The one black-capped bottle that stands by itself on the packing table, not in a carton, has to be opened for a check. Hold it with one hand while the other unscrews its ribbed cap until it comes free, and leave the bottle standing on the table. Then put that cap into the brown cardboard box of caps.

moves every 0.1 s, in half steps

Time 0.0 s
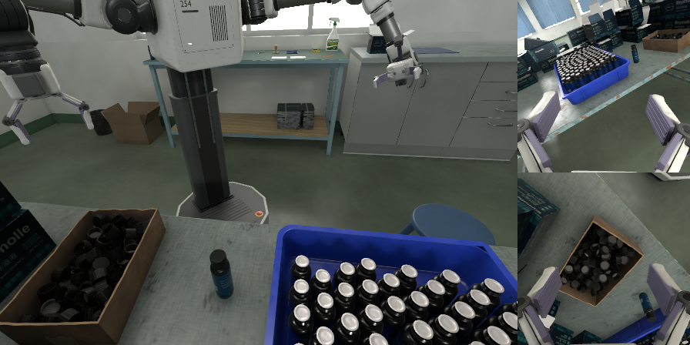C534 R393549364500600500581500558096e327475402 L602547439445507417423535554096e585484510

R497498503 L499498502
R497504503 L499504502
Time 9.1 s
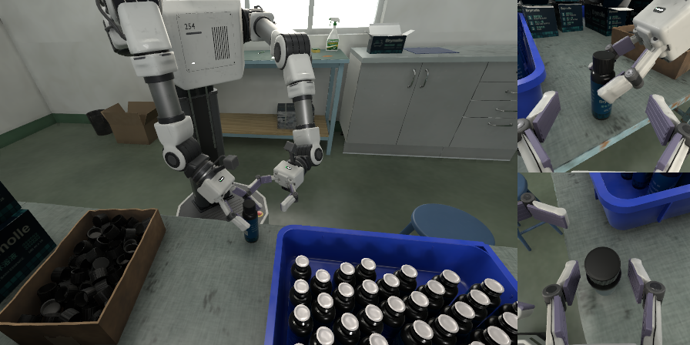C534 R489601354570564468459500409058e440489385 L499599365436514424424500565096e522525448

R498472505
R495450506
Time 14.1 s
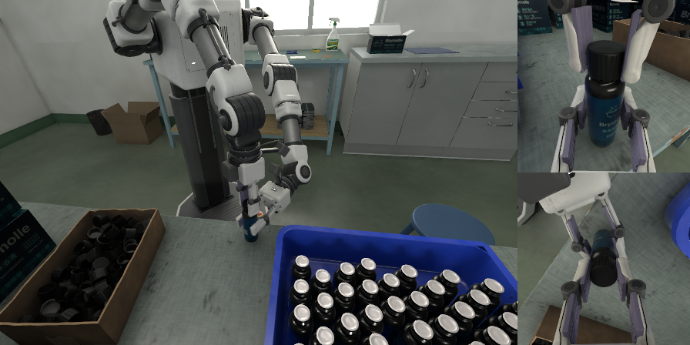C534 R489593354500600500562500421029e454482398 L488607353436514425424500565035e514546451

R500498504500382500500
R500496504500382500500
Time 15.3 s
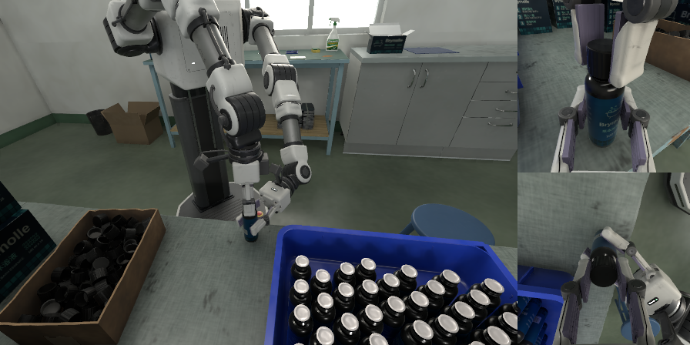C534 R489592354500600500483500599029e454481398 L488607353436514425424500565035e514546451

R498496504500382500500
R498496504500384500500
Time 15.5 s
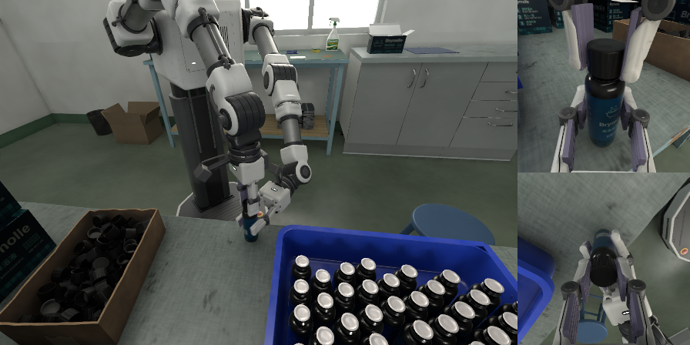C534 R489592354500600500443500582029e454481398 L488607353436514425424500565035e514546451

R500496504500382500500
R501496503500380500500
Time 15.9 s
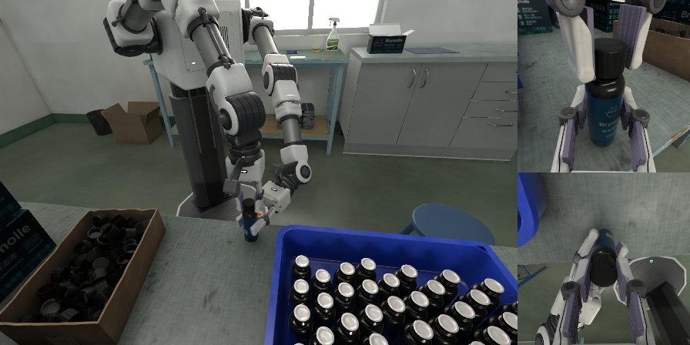C534 R489592354500600500400500508029e454481398 L488607353436514425424500565035e514546451

R498496504500398500500
R498496504500420500514
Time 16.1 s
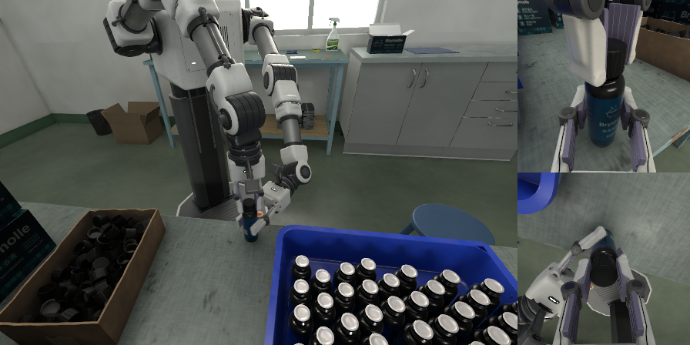C534 R489592354500600500404500473029e454481398 L488607353436514425424500565035e514546451

R501498503500454500500
R501498503500484500500
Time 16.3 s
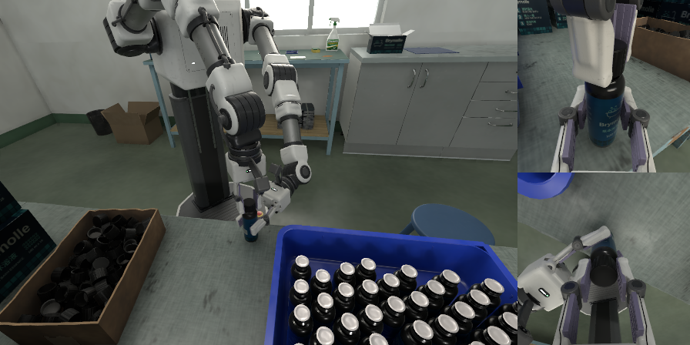C534 R489592354500600500408500460029e454481398 L488607353436514425424500565035e514546451

hold
hold
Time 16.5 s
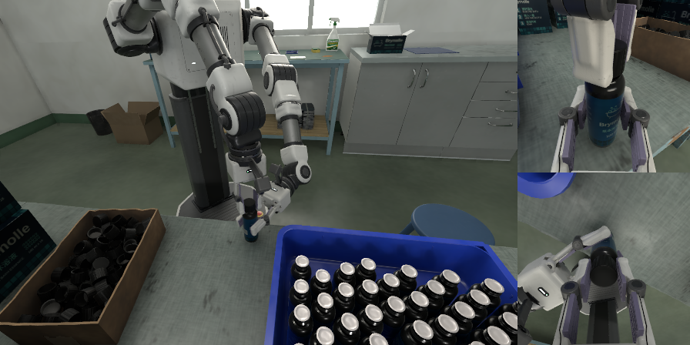C534 R489592354500600500408500460030e454481398 L488607353436514425424500565035e514546451

hold
hold
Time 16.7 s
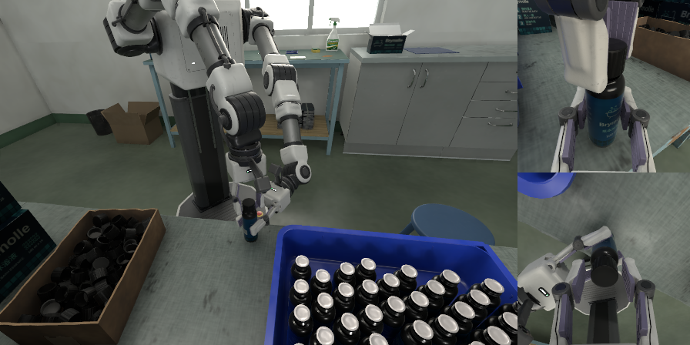C534 R489592354500600500408500460043e454481398 L488607353436514425424500565035e514546451

hold
R498498504500506500500
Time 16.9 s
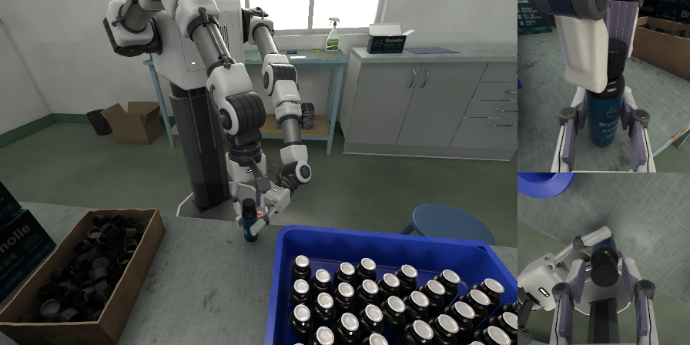C534 R489592354500600500408500461044e454481398 L488607353436514425424500565035e514546451

R498498504500534500500
R501498503500566500500
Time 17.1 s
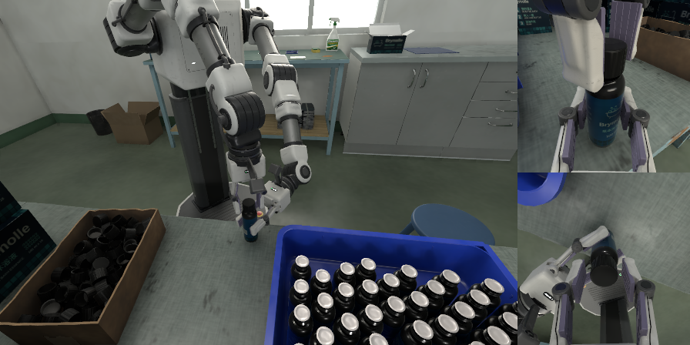C534 R489592354500600500403500477044e454481398 L488607353436514425424500565035e514546451

R501498503500590500500
R498498504500604500500
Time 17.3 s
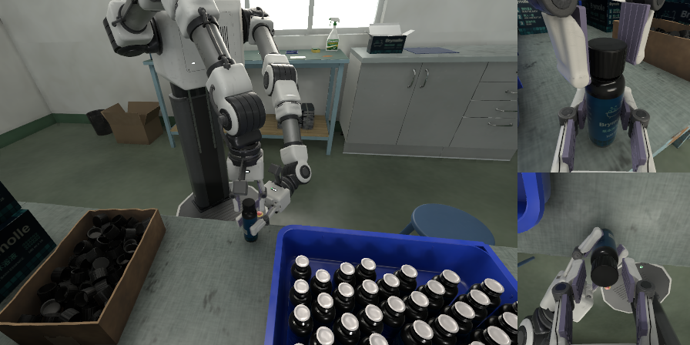C534 R489592354500600500401500512043e454482398 L488607353436514425424500565035e514546451

R498496504498612499500
R501496503500614500500
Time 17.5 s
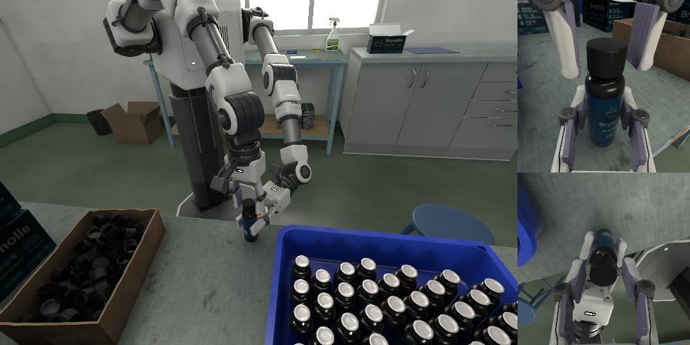C534 R489592354500600500414500552043e454481398 L488607353436514425424500565035e514546451

R501498503500614500500
R499498502500616500500
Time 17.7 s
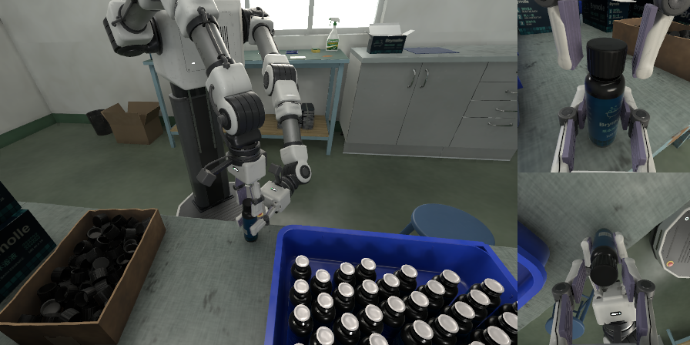C534 R489592354500600500444500583043e454481398 L488607353436514425424500565035e514546451

R498498504500616500500
R500498504500612500500
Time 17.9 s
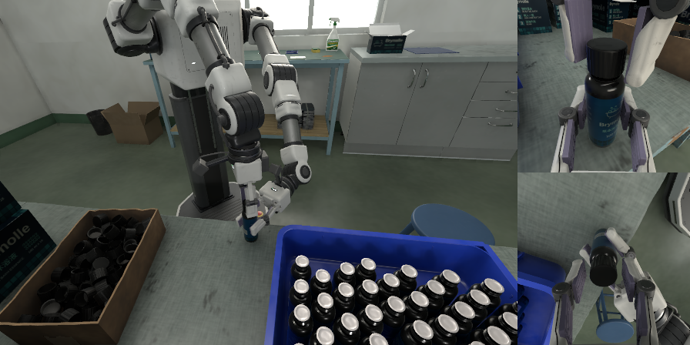C534 R489592354500600500483500599043e454481398 L488607353436514425424500565035e514546451

R500498504500614500500
R501498503500614500500
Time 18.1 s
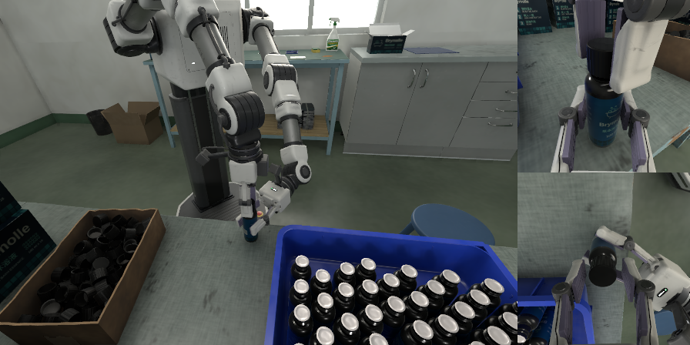C534 R489592354500600500526500597043e454481398 L488607353436514425424500565035e514546451

R499498502500614500500
R499498502500608500500
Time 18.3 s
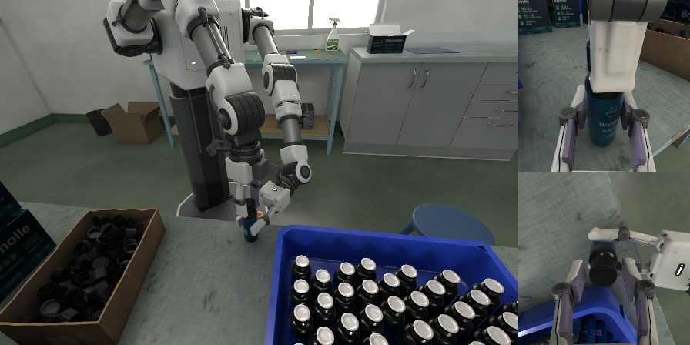C534 R489592354500600500563500578043e454481398 L488607353436514425424500565035e514546451

R499498502500582500500
R501498503500554500460
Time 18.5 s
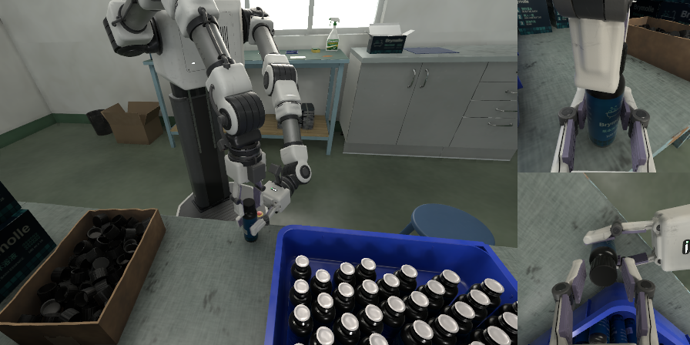C534 R489592354500600500582500558043e454481398 L488607353436514425424500565035e514546451

R500498504500526500460
R498496504500506500460
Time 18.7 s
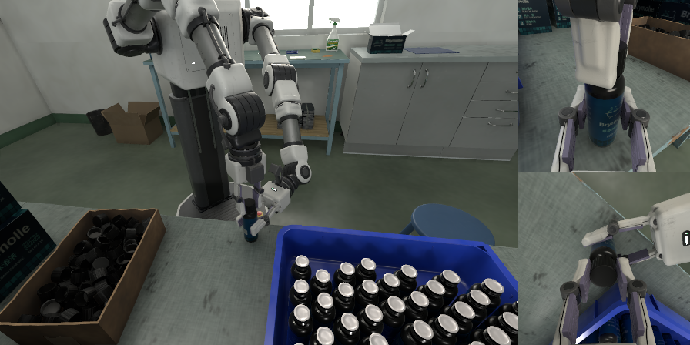C534 R489592354500600500586500552029e454481398 L488607353436514425424500565035e514546451

R498496504500500500469
R501498503500494500500
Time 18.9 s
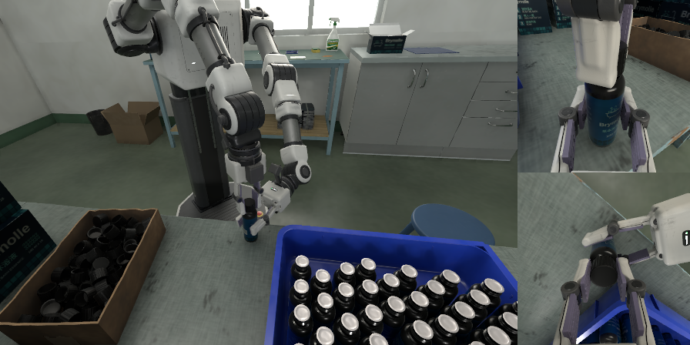C534 R489592354500600500585500552029e454481398 L488607353436514425424500565035e514546451

R501498503500468500500
R500496504500436500500
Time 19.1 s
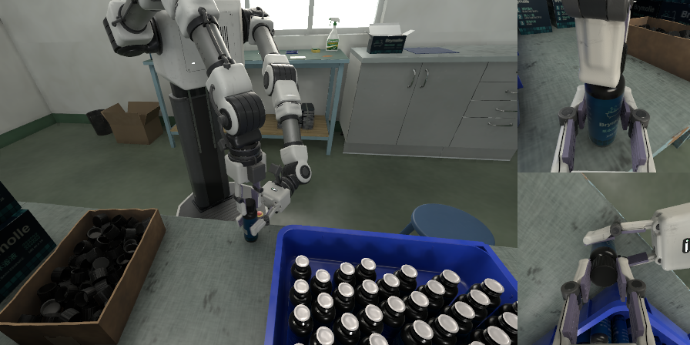C534 R489592354500600500576500565029e454481398 L488607353436514425424500565035e514546451

R498496504500412500500
R498496504500398500500
